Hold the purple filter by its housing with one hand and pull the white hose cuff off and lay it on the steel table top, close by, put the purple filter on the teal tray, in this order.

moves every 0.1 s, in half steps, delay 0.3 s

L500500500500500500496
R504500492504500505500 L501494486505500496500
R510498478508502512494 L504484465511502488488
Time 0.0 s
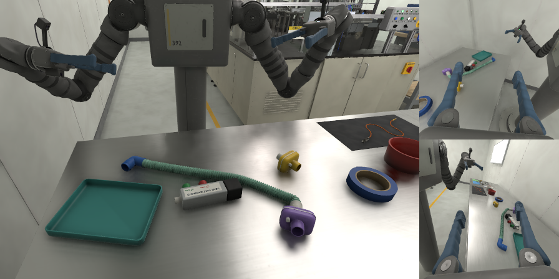C534 R428547419600508497500459409124e365592487 L564535451419522445447516584124e595596516

R523498459515504521500 L509474433520504480500
R534498445523506528497 L512470406526502472490
R544500434530512532500 L514478386531498469500e613364436
R548504430533516533496 L514494373531492466490e600356439
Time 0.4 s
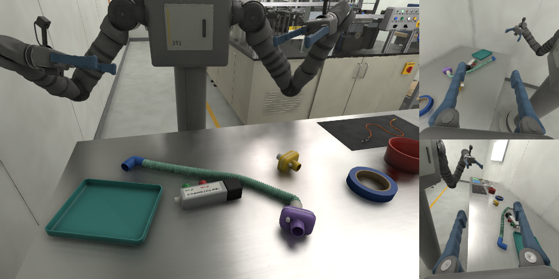C534 R430546416599514497502463407118e363589484 L565533446420529447449514585112e602590513

R554508428533520530500 L511518370530486467500e577370445
R559512427533524527496 L507542369527478467490e554390452
R564514427533528524500 L505564373522472471500e531422456
R568516432532530523497 L500580379518470475491e513452453
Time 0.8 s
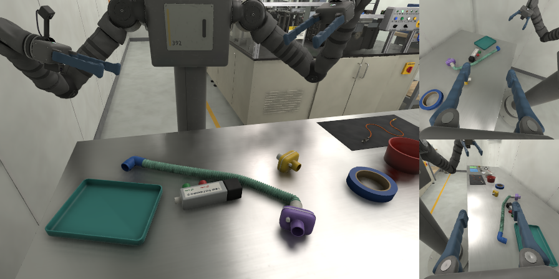C534 R438547405594532495501480402111e360580470 L566531427428552454450507586092e620567503

R572520434531532518500 L495592386514466480500e497484453
R575524434531534515497 L491600393511466483492e484508450
R578526434532536513500 L486606397510464487500e476526450
R581528437530536511496 L484608401508464488492e467538449
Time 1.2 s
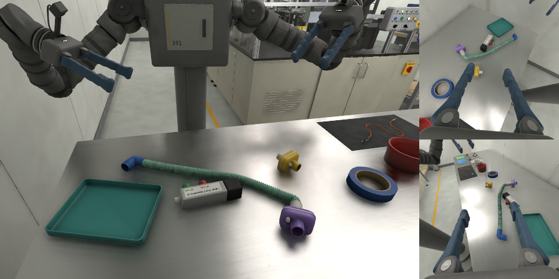C534 R449549394588546488488498401104e364575457 L567543407445569453439505579073e624556495

R583530440531538508500 L480610402505464490500e460546447
R583532440529538507497 L477608404504464492493e452550446
R584534442529540504500 L473606403502464493500e447554443
R586534443529540504497 L470602400502464493500e449542443
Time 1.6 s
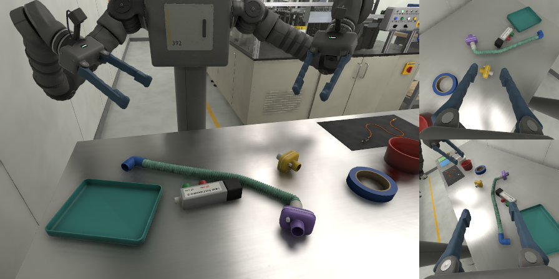C534 R460553384582554482471512405097e370574449 L565558392458575448426506568057e621558488

R588534446530540501500 L468598396500466494500e457522440
R590534448528540500497 L464592392499468496500e461502436
R591536449529540497500e575504468 L463584388497468497500e462490427
R591538449527542495500e564494470 L459576383497470497500e454482418
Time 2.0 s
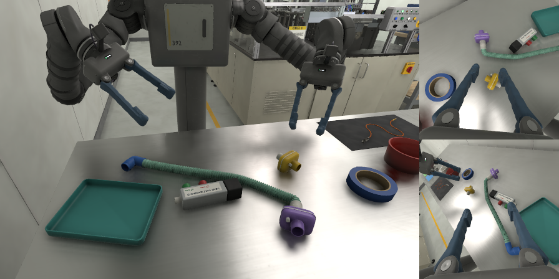C534 R475560374575561474449529419091e385574439 L561577374474578443414507550050e612567476

R580536456523538493500e546486474 L460560390497474497500e454478421
R568530463519532495500e533484477 L465542406495482497500e456478430
R546520477513522494500e520488486 L474522435496488498500e469484451
R527510488507512496497 L485510463e482490473
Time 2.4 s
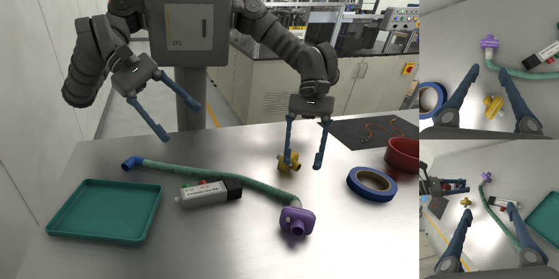C534 R490566365569565468433541438088e396573433 L555591355485578439407509534050e605564464

hold
hold
hold
hold
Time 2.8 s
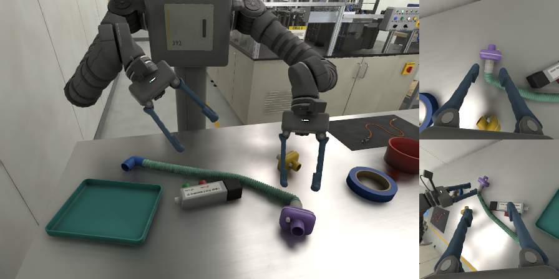C534 R495568362568565466429546447088e399571431 L552593347489577438405511529050e601562457

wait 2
L499520490e496500495
L498538479500498503500e492500491
L498552470
L497554469
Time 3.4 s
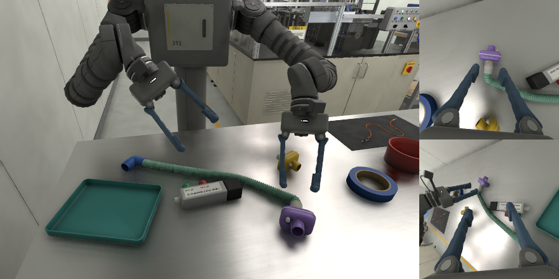C534 R495568362568565465429546447085e399571431 L552594347489577437405511529050e601562457

L495550470
L495546475
L499532483
hold
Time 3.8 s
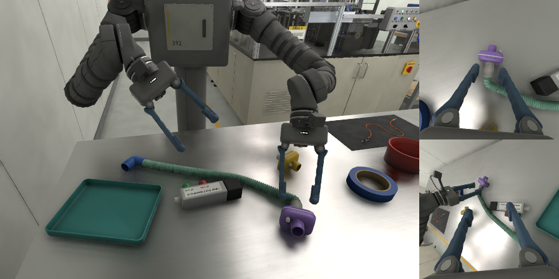C534 R495568362568565465429546447085e399571431 L551601342489577437405509529050e598563455

L500506497
L499500498500500500460
L500500500500500500460
L500500500500500500460
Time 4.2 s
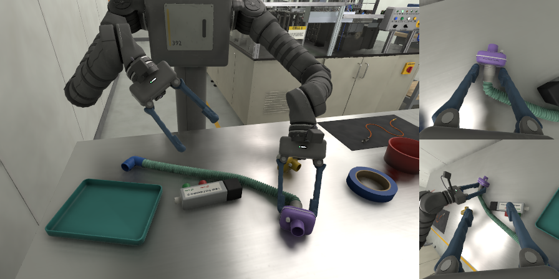C534 R495568362568565465429546447085e399571431 L551607340489577437405509529050e596565455

L500500500500500500460
L500500500500500500471
hold
R504502499 L500498500
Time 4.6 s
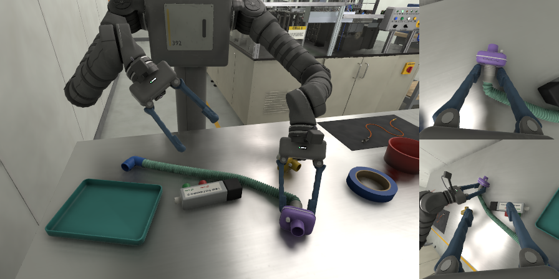C534 R495568362568565465429546447085e399571431 L551607339489577437405509528027e596565455

R518506493503506497500e509496495 L498492501502502506500
R535514483509514495496e519492489 L498484501506506513500
R556524474516524491500e531486481 L498472504509510523500
R573532465521532490495e543482477 L498466507513512531500
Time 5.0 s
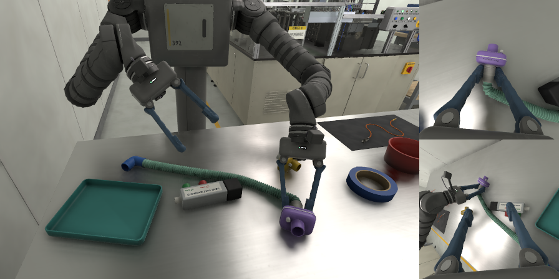C534 R496569362568565465429547448085e399571431 L551606340488577438405509529027e596565454

R581536463522536486500e552480477 L498466510514514535500
R584536460521538485500e556480479 L496472511517516538500
R587538461521536482500e558484482 L496478511515516540500
R588536462520536480500e562484484 L496480511515516540500
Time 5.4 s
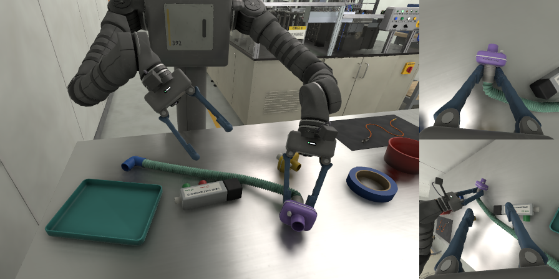C534 R507573357565565462424555465080e405569428 L551602340473578444406493534027e598563454

R588538462520536478500e563488488 L496482511515516540500
R587536463519534476500e565490490 L498482513515516537500
R588536465519534473500e568498497 L499486511513514531500
R585534467516532473500e571502503 L499488508509510523500
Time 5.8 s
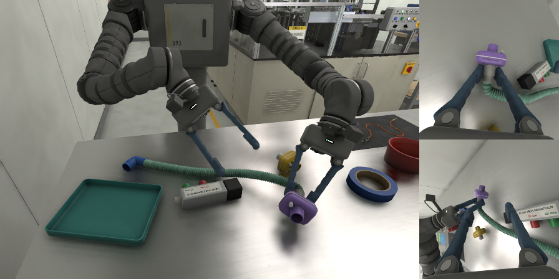C534 R521579351564564457426566488080e415566425 L550598342452574454414469541027e597561454

R575528474512528474500e562504505 L500492506504506515500
R559522479508520478500
R535514486504512486500
R518506493
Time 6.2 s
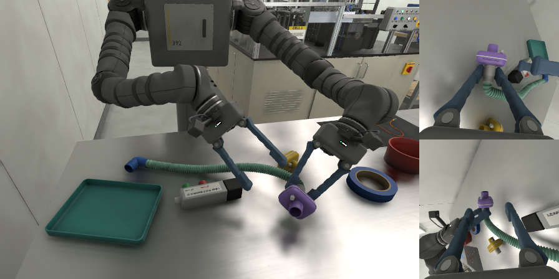C534 R535585345565559452436576508080e427565424 L550596344438569462423454544027e596560451

hold
hold
hold
R515512490499500496500
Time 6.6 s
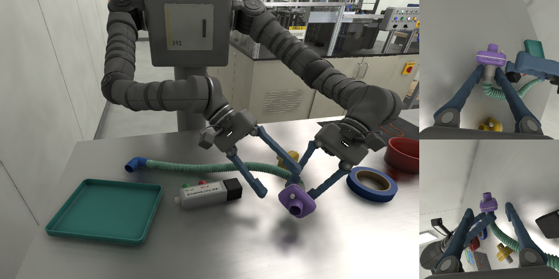C534 R539587343565556449441580512080e431566425 L550596344437568462423453544027e596560451

R529524478498500494500
R541534471499500493500
R541534468
R539532469
R535526473499500498500
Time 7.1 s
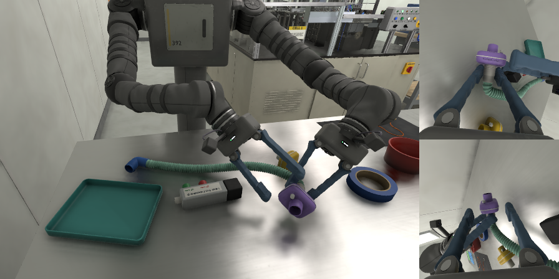C534 R543590341567554449443581512080e436566426 L550596344437568462423453544027e596560452

R524518482
hold
hold
R502500499500502500460
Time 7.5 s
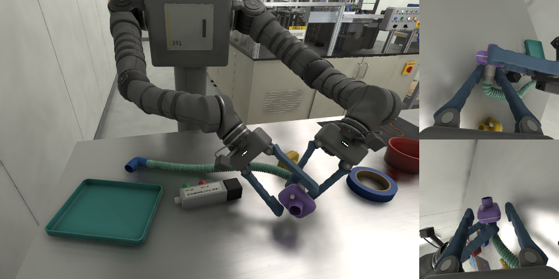C534 R549594336568553450444582512080e445564427 L550596344437568462423453544027e596560452

R500500500500502500460
R500500500500500500460
hold
R500500500500500500460
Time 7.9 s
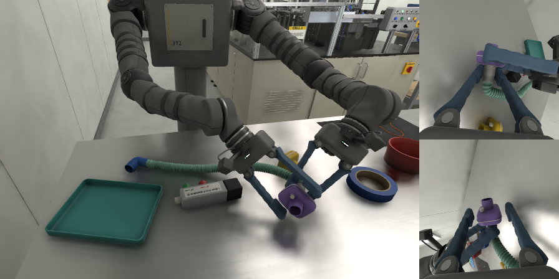C534 R550595336568553449444582512080e445564427 L550596344437568462423453544027e596560451

R500500500500500500460
R500500500500500500490
R500500500500500500490 L504502507
R500500500500500500490 L507502515
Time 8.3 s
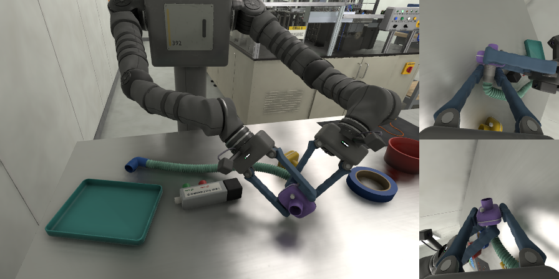C534 R550595336568553449444582512052e445564427 L550596344437568463423453544027e596560451

L511504525
L513506531
L517508538
L519510541
L518508537
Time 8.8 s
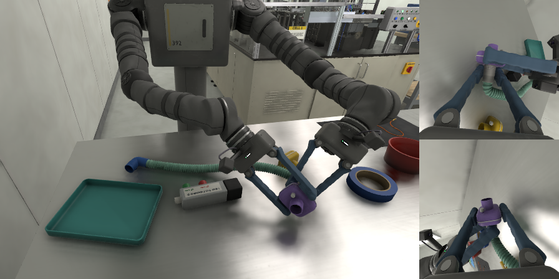C534 R550595337568553450444582512052e445564427 L551596346437568462423454544027e598561454

L513504528
L507502518
hold
hold
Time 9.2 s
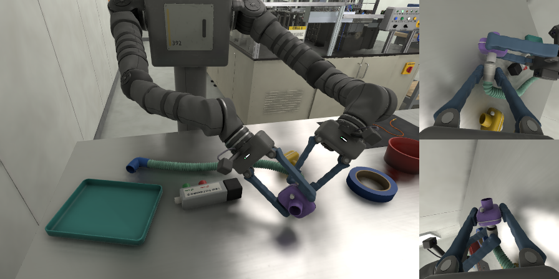C534 R550595336568553449444582512052e445564427 L553598352437568462423454544026e602563460

hold
R477490498497500505500 L499504493500498494500
R451478497495498512500 L496506483497494487500
R412466495490498522500 L490512467493490477500
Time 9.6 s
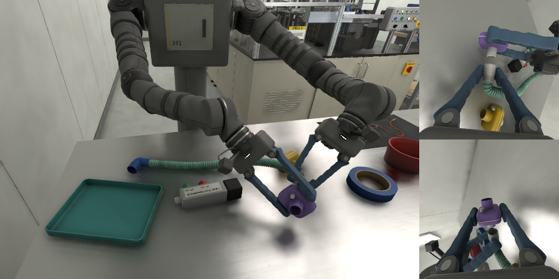C534 R550595336568553449444582512052e445564427 L554598353437568463423453544026e603563461

R385460497488496529500 L487514456491488468500
R367466500487496534500 L486518452490486464500
R358476502488496536500 L487516453491484461500
R355488508488496536500 L489518457491484461500
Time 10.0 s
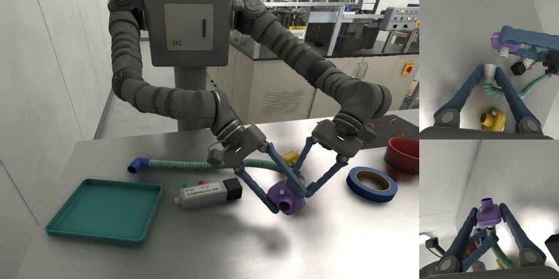C534 R538590335563557447436577507052e435563424 L553600349446573458417463542026e602562458

R353498509488496536500 L492518462489484462500
R352502510487496534500 L495520473490484464500
R350504511486496536500 L499520483490486467500
R350504511487496537500 L499522490492490475500
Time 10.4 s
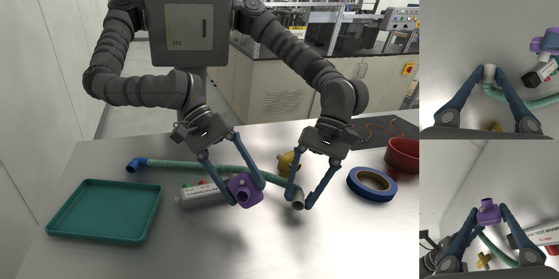C534 R515587336551564443422563501052e415560422 L551603342467580451408484536026e598561453

R349504510487496537500 L502524496496494485523
R352504510488496536500
R350504509488496536500 L500510500
R352504510487496534500
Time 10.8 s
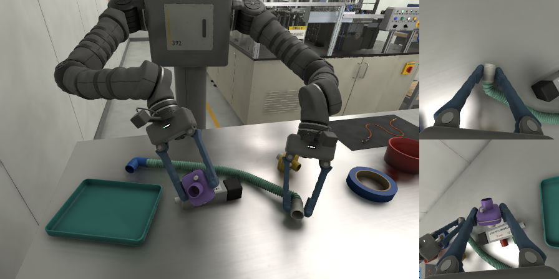C534 R490588338539568438411546494052e396556424 L551606339483582445405500530026e596561452

R352506510486496536500
R356520509487496537500e413472539
R366536509485496539500e423466536 L500498500
R396550507489498533500e441446521 L500486503
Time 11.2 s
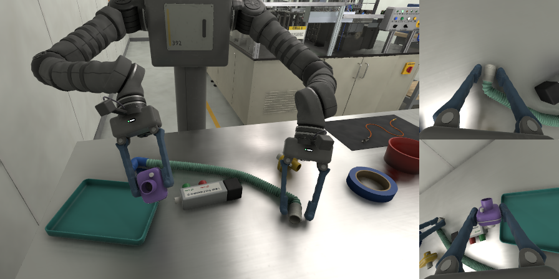C534 R466588339527570434404527489052e379551429 L551607339483582445405501530050e595561452

R426556505491498526500e464420501 L501472504
R450554503493498519500e487392482 L504458507500500500513
R464550501496500514500e505392475 L507436518
R476544499e516408473 L509408526500500500532
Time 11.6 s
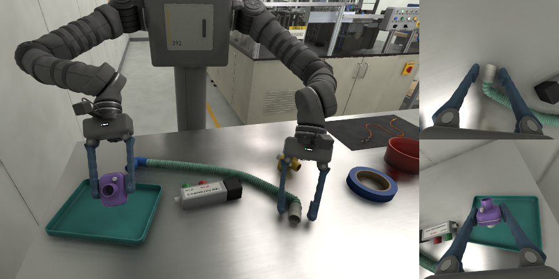C534 R447595341515568429401507486052e368543433 L551605340483582445405501530050e596561452

R487530500e517440480 L511388538
Re512468490 L513384544500500500539
L512398542
L510420533
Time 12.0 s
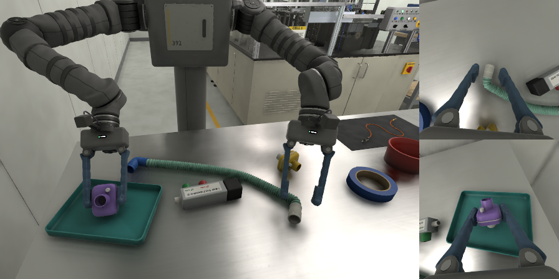C534 R443603341511567427401501486052e369528429 L552593343484582444404501530070e601555453

L507452520
hold
hold
hold
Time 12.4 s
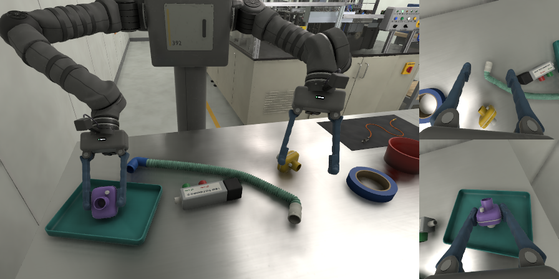C534 R443603341511568427401501486052e370527429 L554578349484581444404501530090e606548455

hold
R500500500500500500528
hold
hold
hold
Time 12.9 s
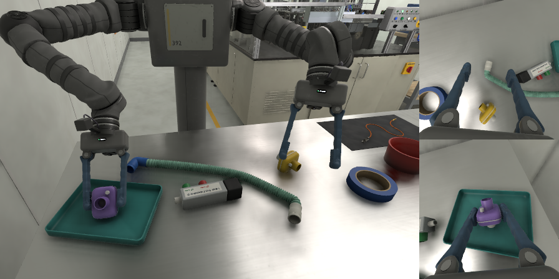C534 R443603341511568427401501486052e370527429 L554577350484582445405501530090e606548455

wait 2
R498494504
R499478511
R497454521500500500508
R496428532
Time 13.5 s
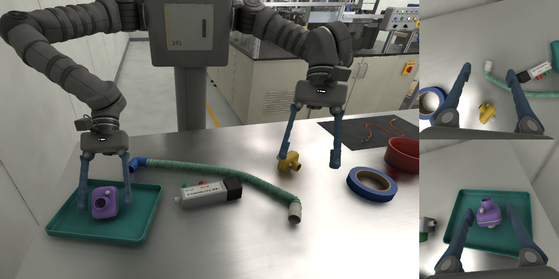C534 R443603341511568427401501486080e370527429 L554577350484582445405501530090e606548455

R494410542500500500523e468444524
R492402546e468438527
R493408545500500500523e471442527
R494426536
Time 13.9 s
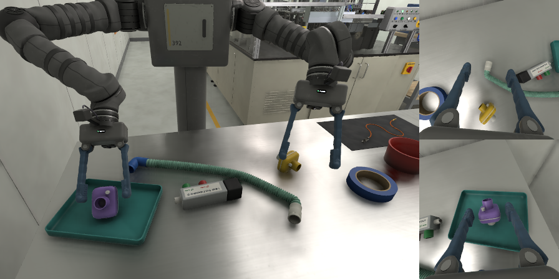C534 R442595344511568427401501486080e366521431 L554577350483582445405501530090e606548455

R496448527
hold
R500488506
hold
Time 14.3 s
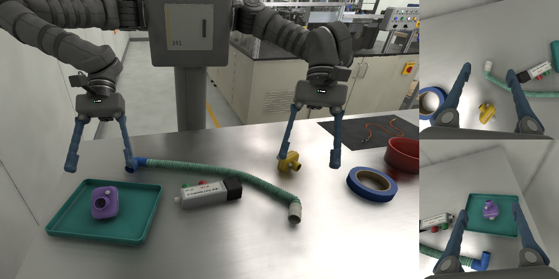C534 R441581351511567427401501486110e362513435 L554577350483582445405501530090e606548455

hold
hold
hold
hold
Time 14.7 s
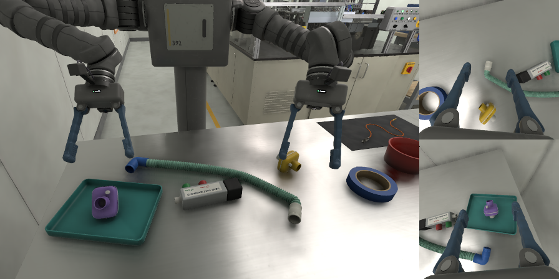C534 R441579353511568427401501486110e361513436 L554577350484582445405501530090e606548455

hold
hold
hold
hold
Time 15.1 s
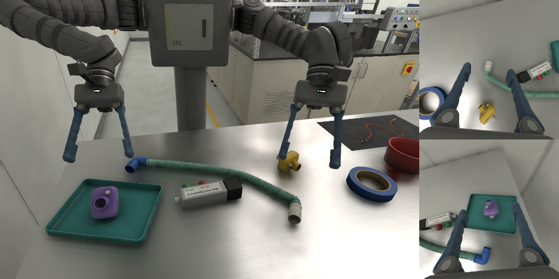C534 R441578353511568427401501486110e361513436 L554577350484582445405501530090e606548455

hold
hold
hold
hold
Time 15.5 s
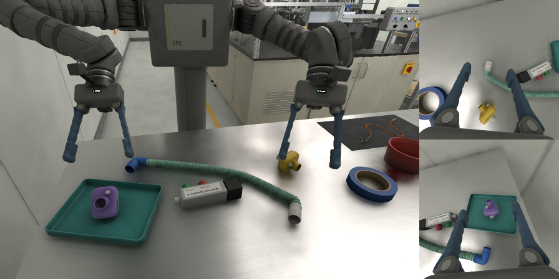C534 R441578353511568427401501486110e361513436 L554577350484582445405501530090e606548455

done
